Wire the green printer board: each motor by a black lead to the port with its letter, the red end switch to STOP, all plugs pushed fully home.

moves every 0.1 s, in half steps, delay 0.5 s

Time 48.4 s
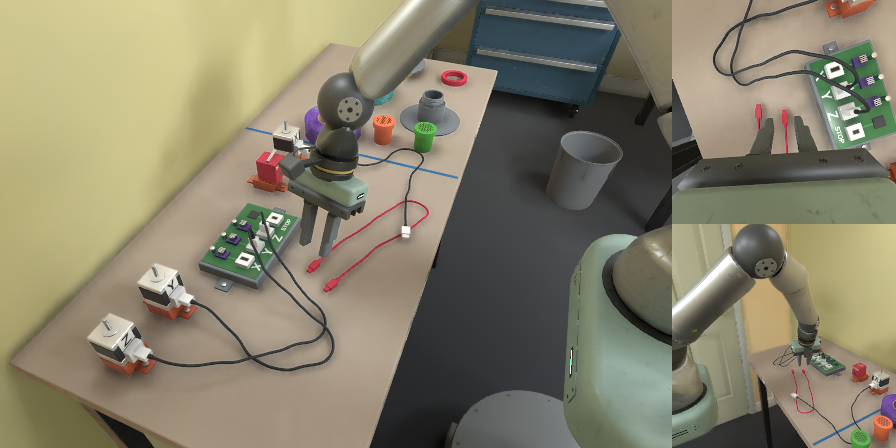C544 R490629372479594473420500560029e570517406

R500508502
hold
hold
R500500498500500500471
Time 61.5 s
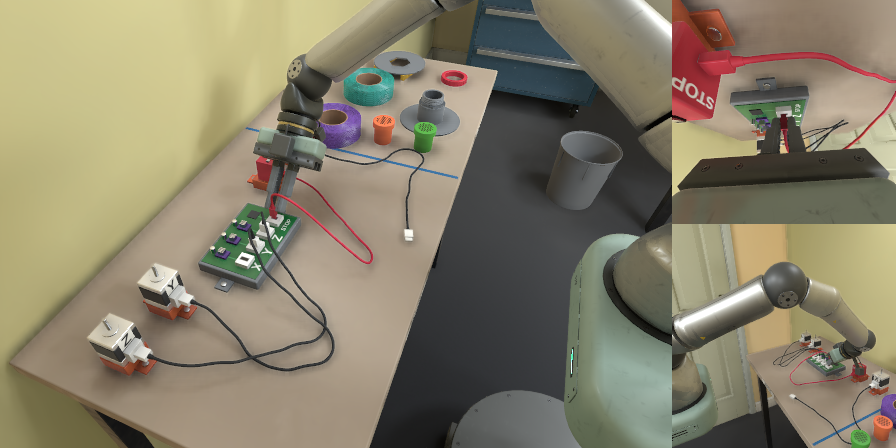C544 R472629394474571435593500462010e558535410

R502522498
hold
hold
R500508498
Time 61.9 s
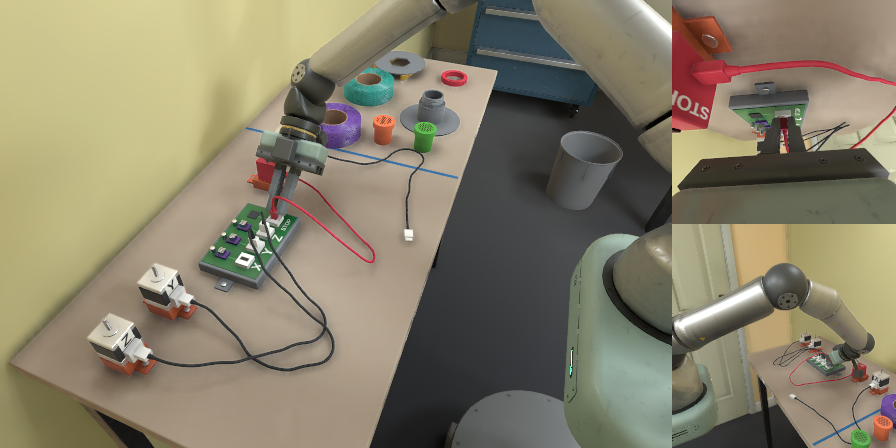C544 R472630394472571435592501461010e558535411

R498498500
R498496500
hold
hold
R500500500500500500500
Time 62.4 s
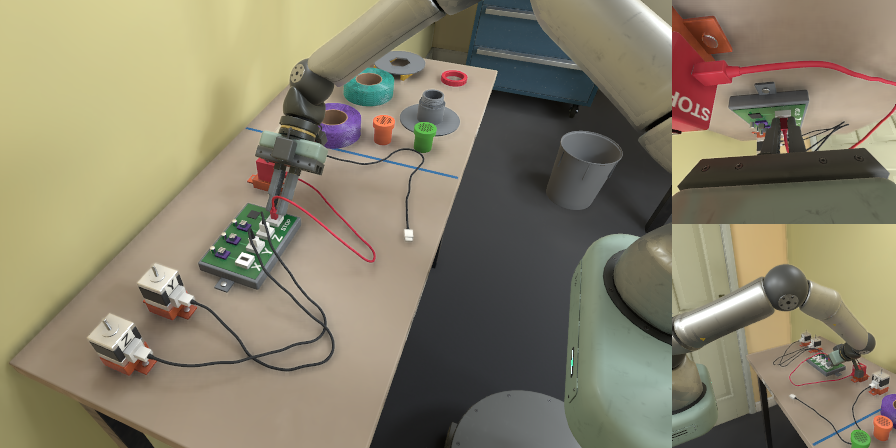C544 R472630394473570435592500462010e558536411

hold
hold
hold
R500500500500500500515
hold
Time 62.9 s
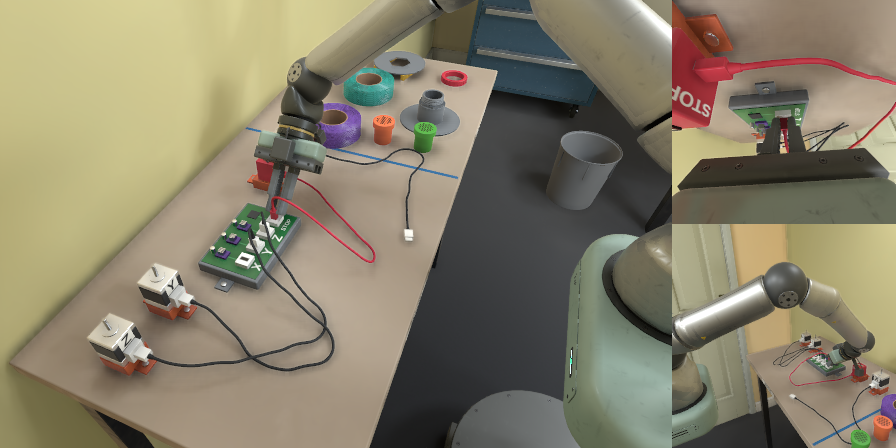C544 R472630394474572436593500462010e557535410

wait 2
R500498502
R501490504498500500500
R504478510
R507466517
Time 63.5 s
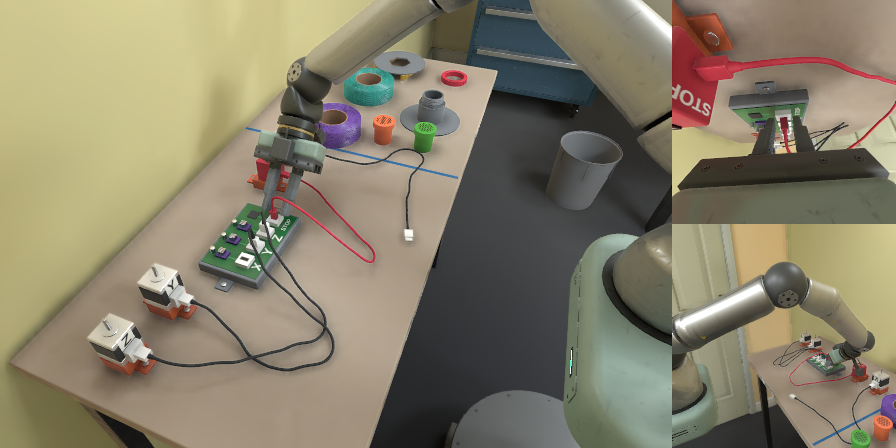C544 R472630394474572436593500462025e557535410

R510456521501496504506
R509446519502486514500
R514444512507474527500
R527450503509456543500
R542462497511442555500
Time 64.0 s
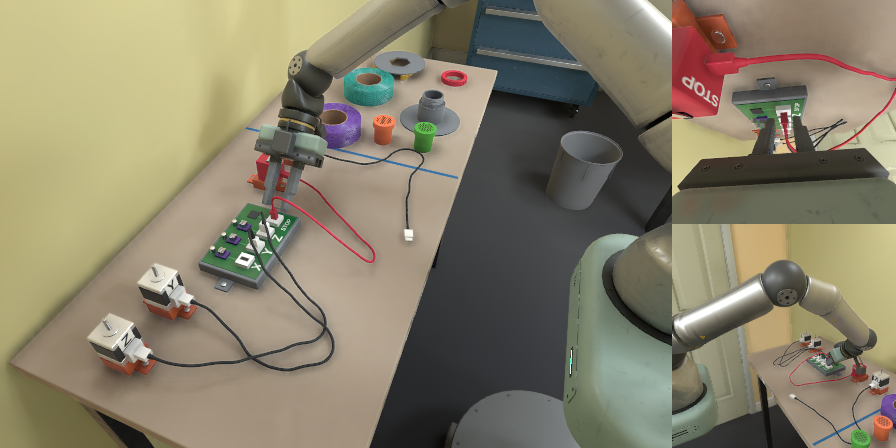C544 R472627395474572435593499462025e558534410

R554480493512438561500e567508535
R561492488513436563500
R563500489513434565500
R563504489515434562500
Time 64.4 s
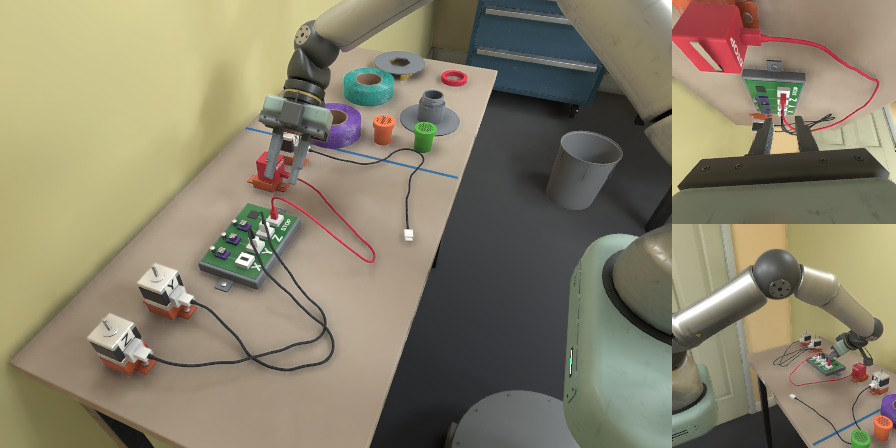C544 R476615399473570434596516477031e563528410

R563508489515434562500
R561510488513434563500e558536531
R561516488513434563500e558544531
R561520490515436562500
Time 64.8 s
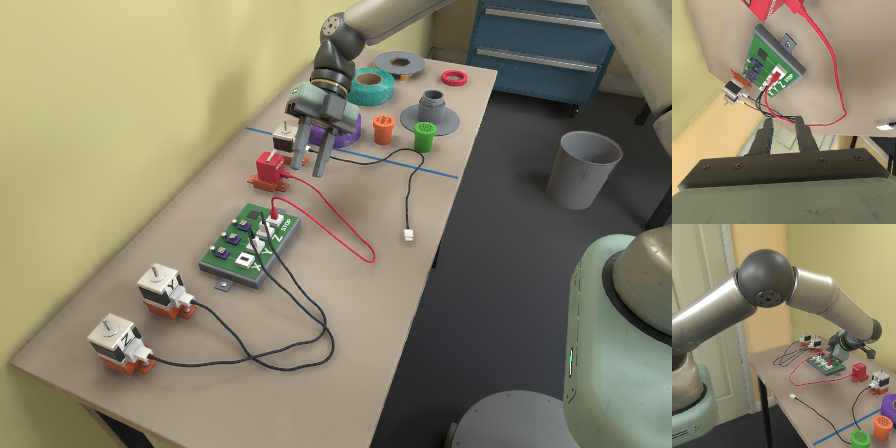C544 R488611397475565428577558525031e577529417

R561522490515436562500
R559522490513434563500
R559520490513434563500
R559522488515434562500
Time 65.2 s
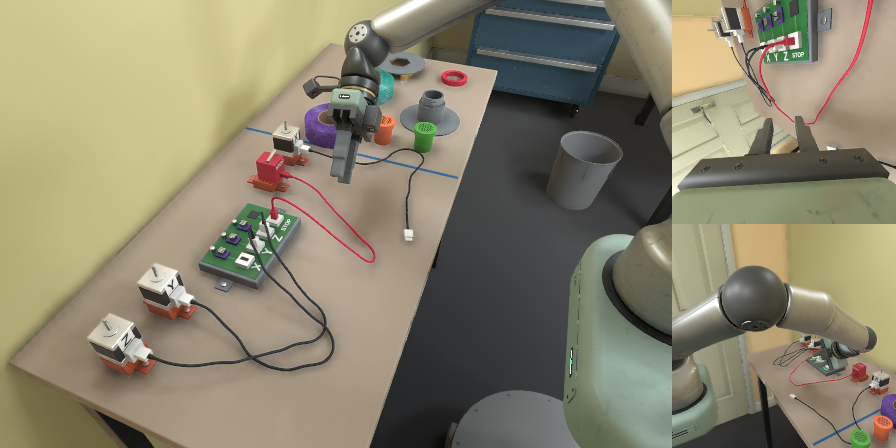C544 R502613394482562424520578559031e591535424

R559524488515434564500e557548511
R551528491513436563500
R537532494512440559500
R524530496510450549500
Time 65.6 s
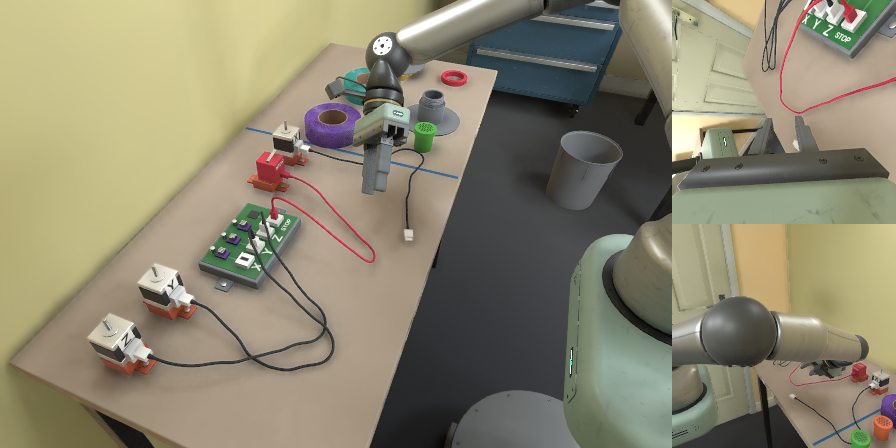C544 R515618392489563423452565560031e603544429

R512522498508464533500
R506514499505480519500
R502506498503492508500
R500500500500498502500
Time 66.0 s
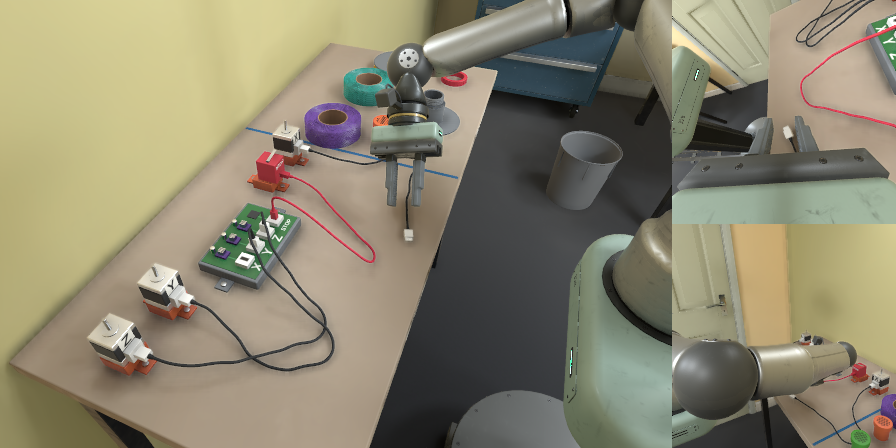C544 R527624390495568427407524528031e615554431

hold
hold
R500512500
R500524500
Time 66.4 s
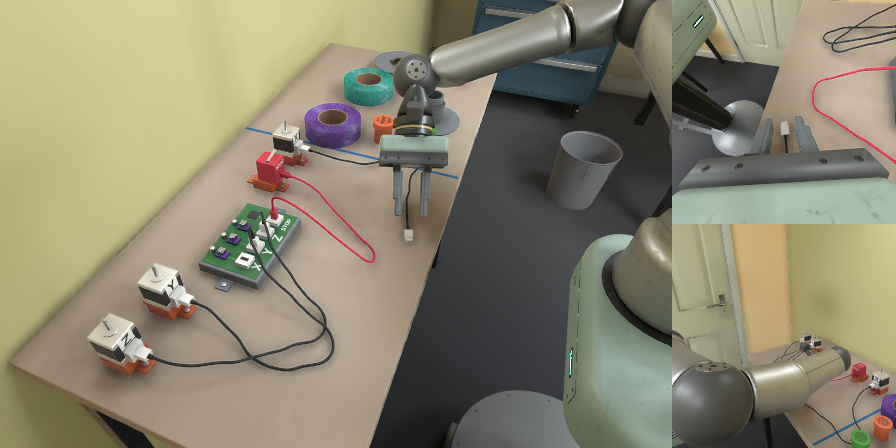C544 R530628389496571429400500506031e619562432

R500536500
R500540500e492528503
R500532502e498522502
R502520502502500500500e496510501
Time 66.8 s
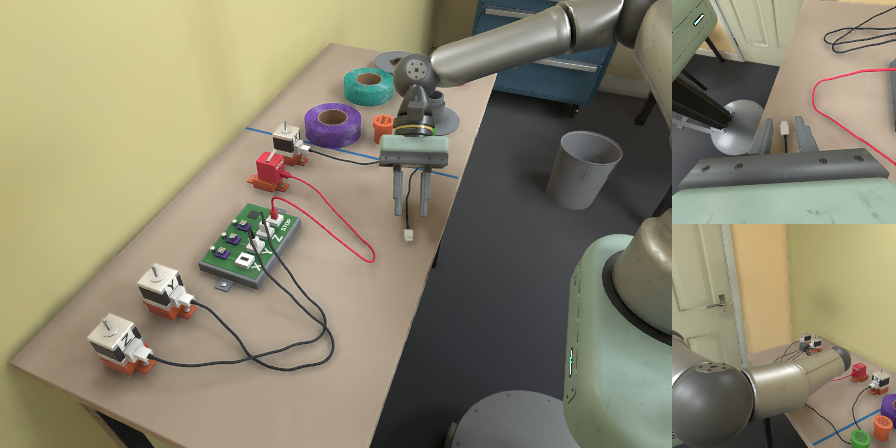C544 R530628389496571429400500506031e619562432

R500510500e496508501
Re498504500
hold
R500500500500500500469
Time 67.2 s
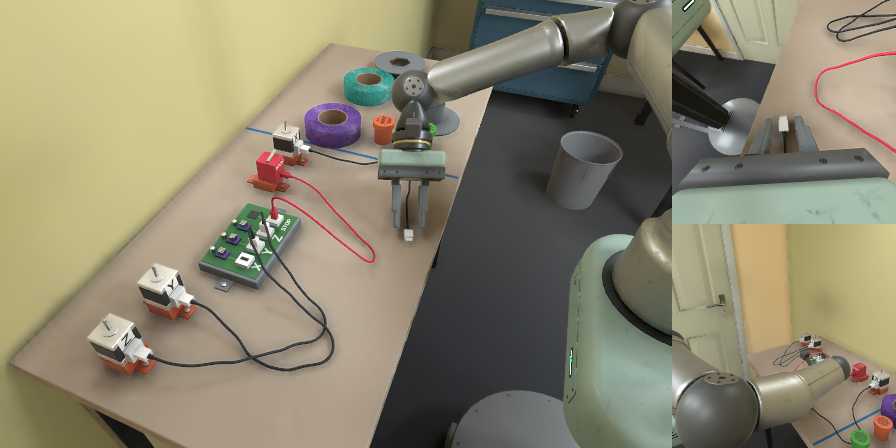C544 R530636389496570429400500505031e618566432

hold
hold
hold
hold
hold
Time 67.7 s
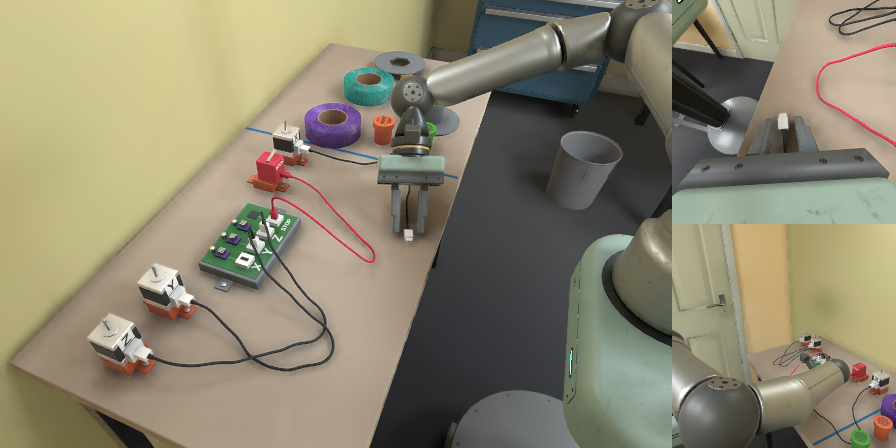C544 R530638389496571430400500505031e618568433

R500486500
R496470499502500500500
R475448494512502498500
R450432490523504494500
R424432483537506492500
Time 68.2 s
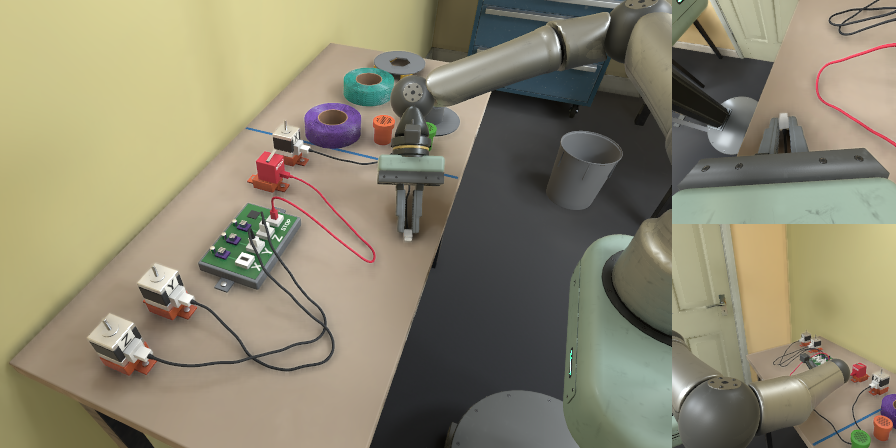C544 R530638389496571430400500505014e618568433

R403440478549508490500
R392444476556510486500e362376442
R392446476558510486500e357390423
R388456477559510488500e354410407
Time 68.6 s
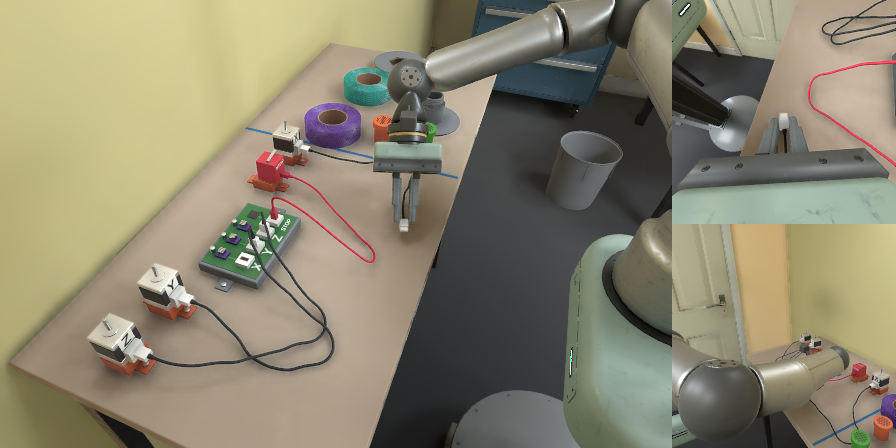C544 R526629389497576435400501507014e616562432

R384468475559510488500e350438396
R382484476559510488500e347472388
R380496476559510488500e346506384
R378502476559508488500e349536376
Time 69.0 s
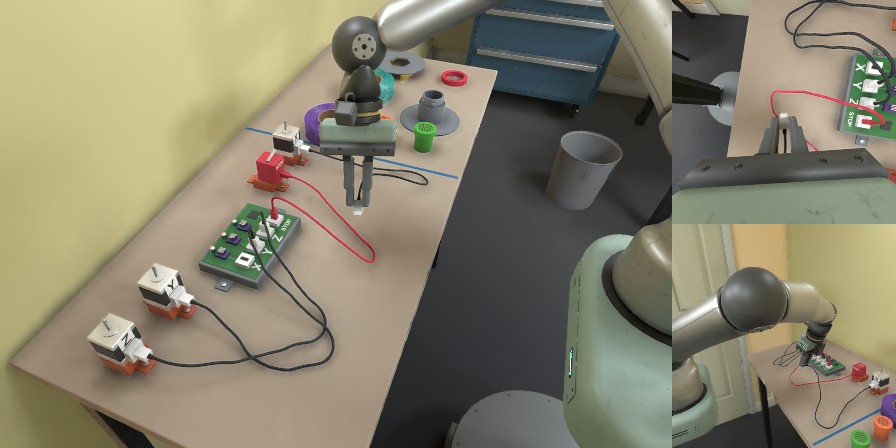C544 R504616384502595468401507514014e591536424

R382510476559508488500e358560368
R405538480557510488500e374584371
R438564484555510489500e399598385
R491568483545506490500
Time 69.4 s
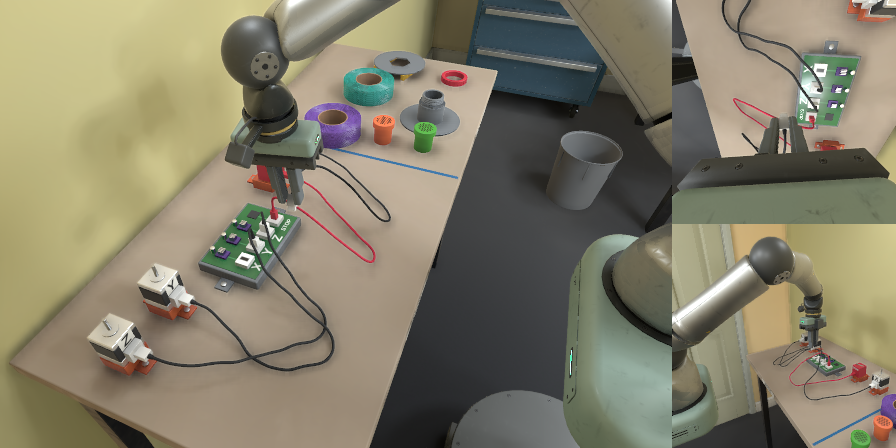C544 R478609378511599511404507525014e558522402

R537554481531504493500
R547532488517502495500
R531516491
R517506495
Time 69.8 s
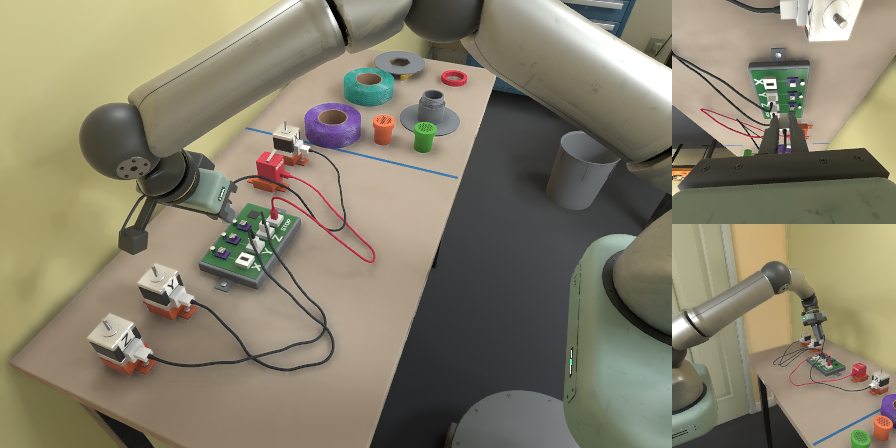C544 R455614373522584550406503535014e527534374

hold
hold
hold
R498510500
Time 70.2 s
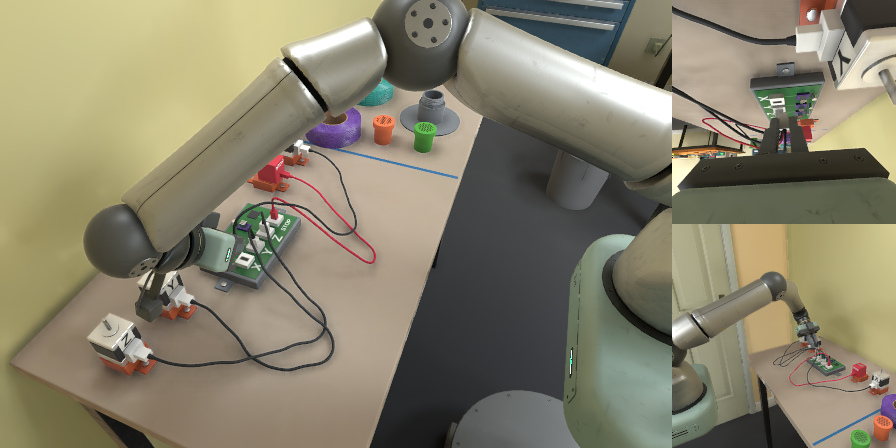C544 R460623369526571566407499538014e520542363

R498520500502502500500
R498524500
R498524500
R496522503
R496520501
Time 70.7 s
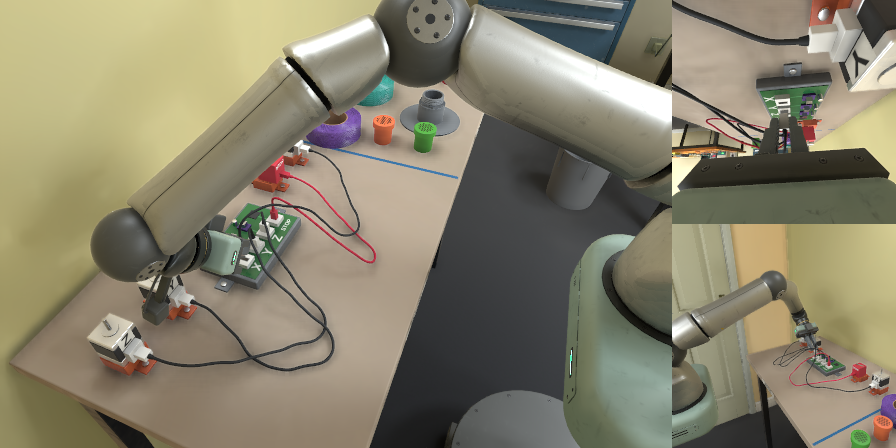C544 R462624369527571565407500538014e520541363

R504522499498498500500
R511524496
R508526497e500508512
R502520500e495518509
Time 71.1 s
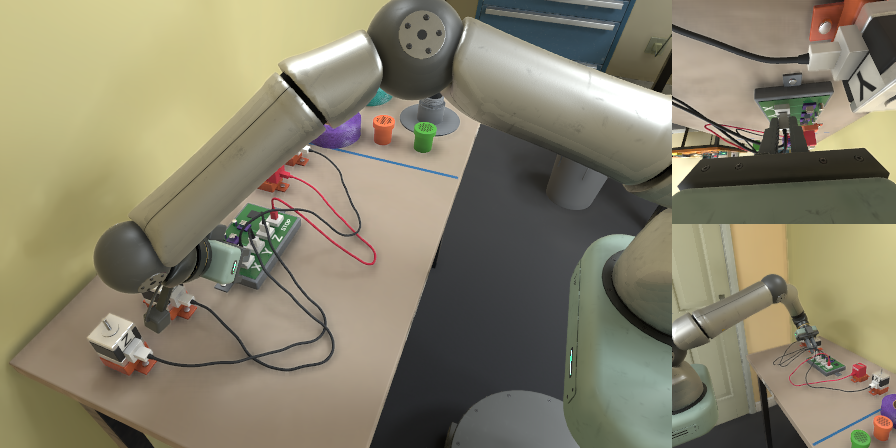C544 R461628369527570566408499539014e518545362

R502522500
R502522500
hold
hold
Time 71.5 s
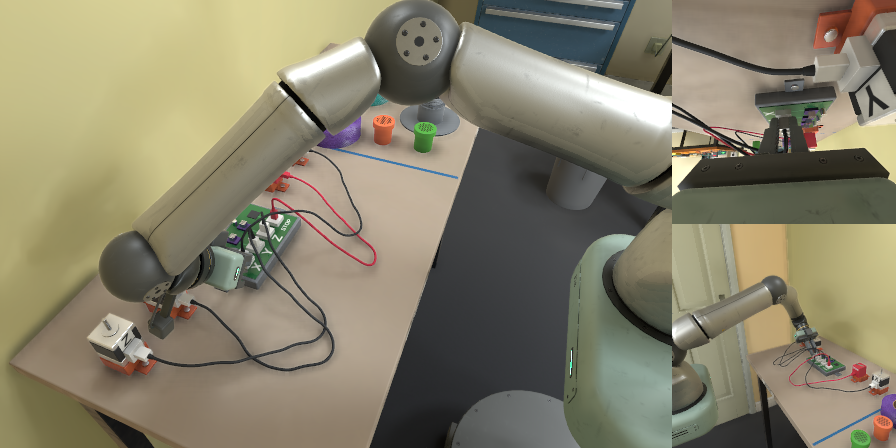C544 R462630369526569567407499538014e518545362

R500510500
R498498500
R498496500
hold
hold
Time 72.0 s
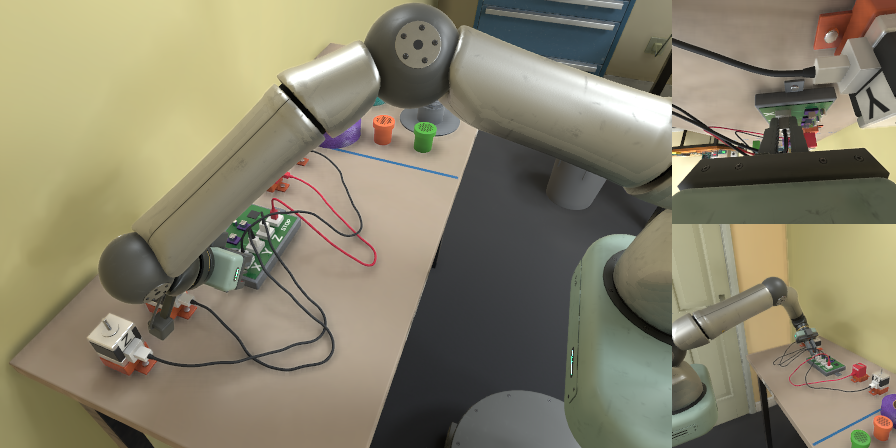C544 R462630369527569567408499538014e518547362

R500500500
hold
hold
hold
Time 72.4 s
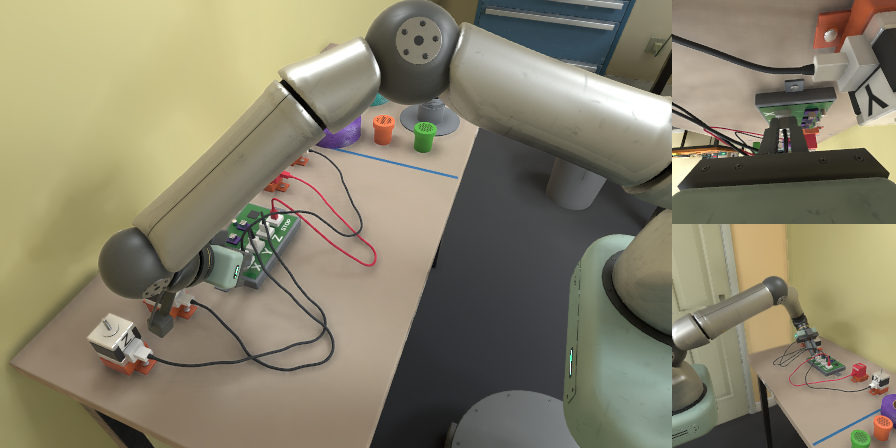C544 R462630369527570566408500538014e518546363

R500500500500500500515
hold
hold
hold
R500496498
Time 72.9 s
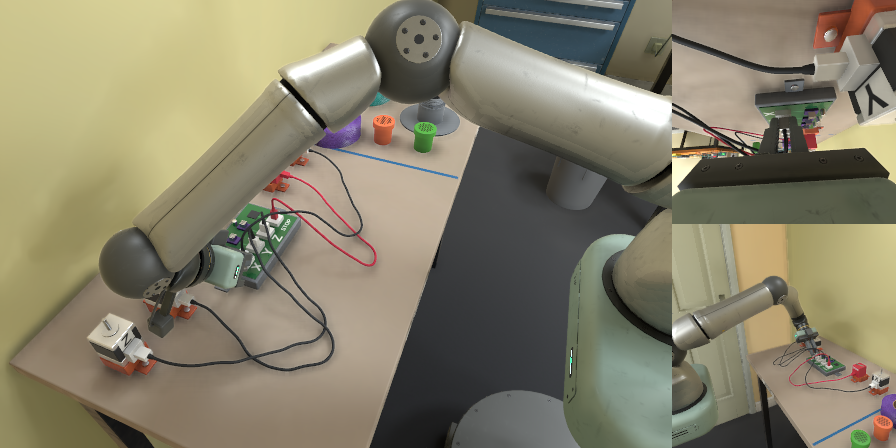C544 R462630369527570566408500538014e518546363

R497486492
R493472485
R492452475
R499436470
R519428470
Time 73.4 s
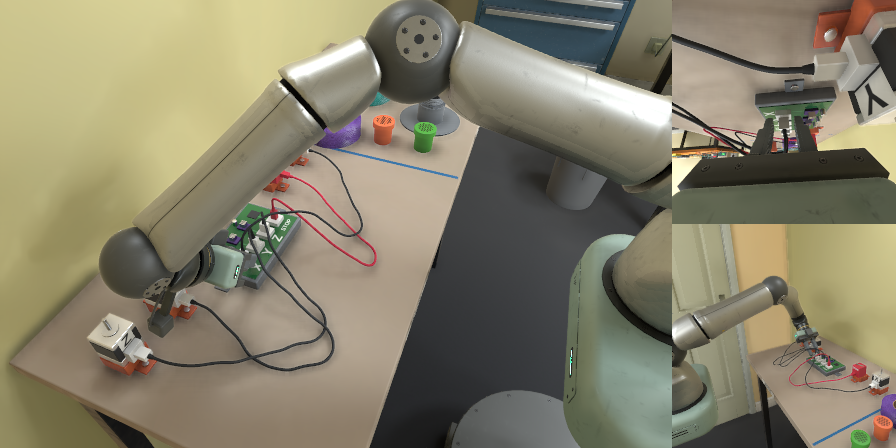C544 R462630369527570566408500538029e518546363

R536432475500500500540e526446508
R543442480500500500540
R538458485500500500540
R525472490500502498540
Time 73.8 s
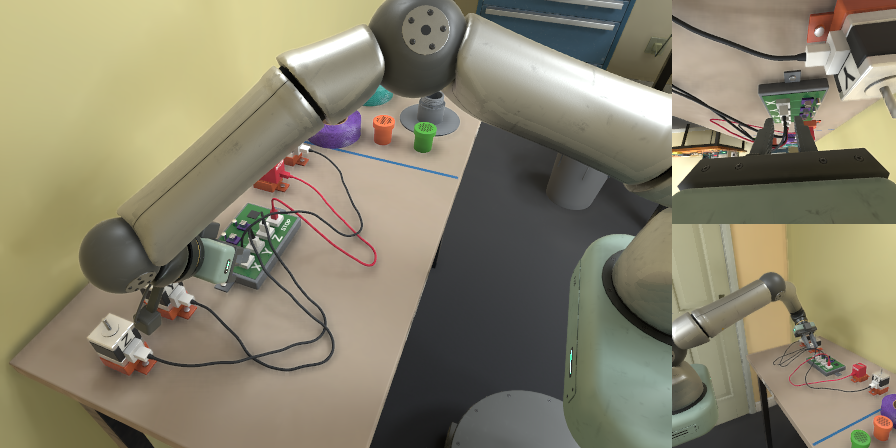C544 R460622364527570566408500538029e519543360

R513486494500502498526
hold
hold
hold
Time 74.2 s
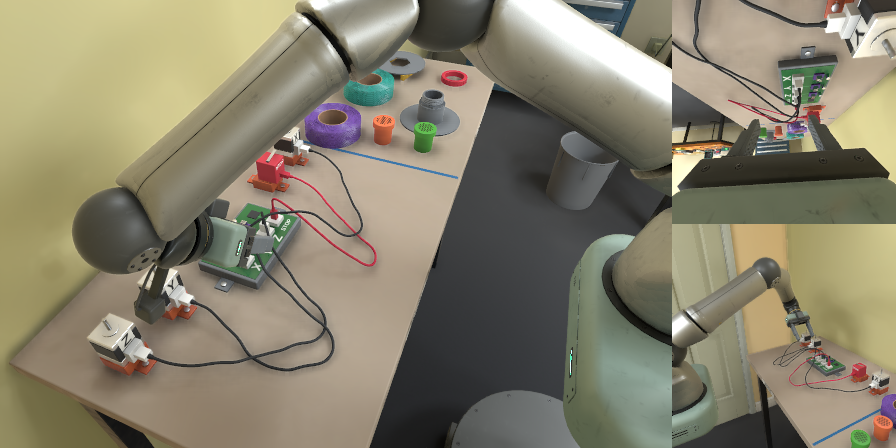C544 R468608359526571566407499538082e524531361

hold
hold
hold
hold
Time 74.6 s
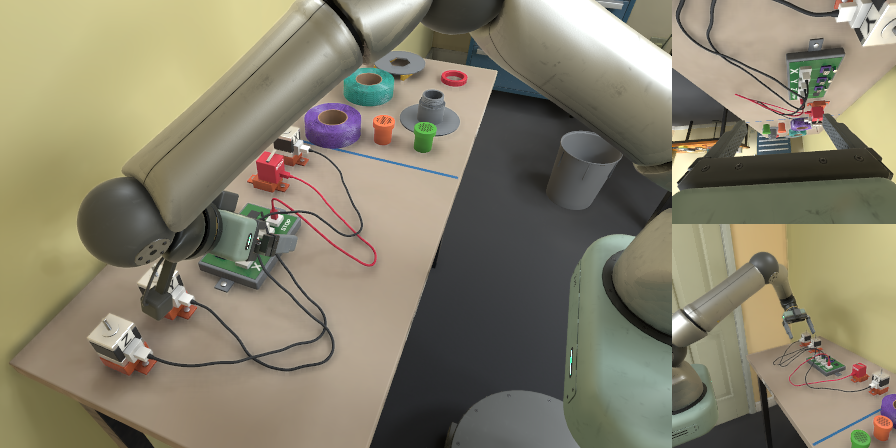C544 R471605358527570566408500538109e526527361

hold
hold
hold
hold
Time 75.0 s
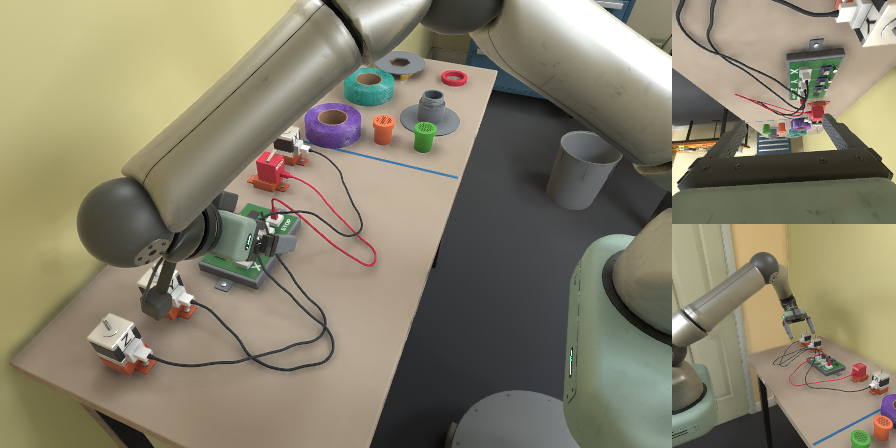C544 R471605358527570566408500539109e526527361

hold
hold
hold
hold
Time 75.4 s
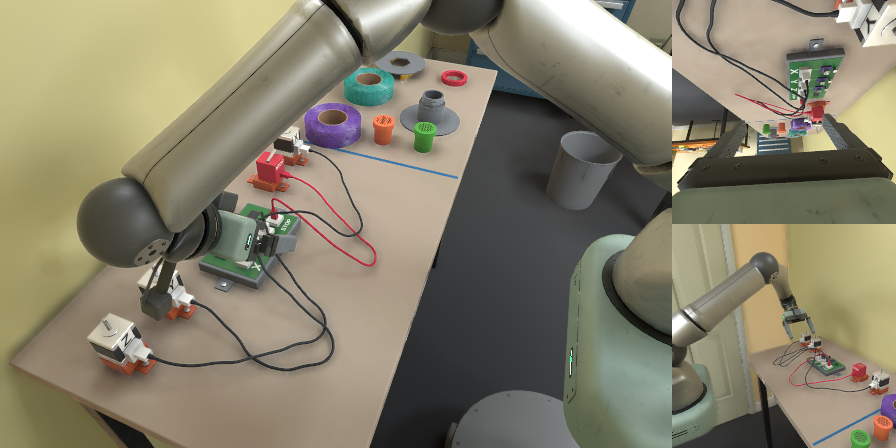C544 R471605358527570566408500539109e526527361

done
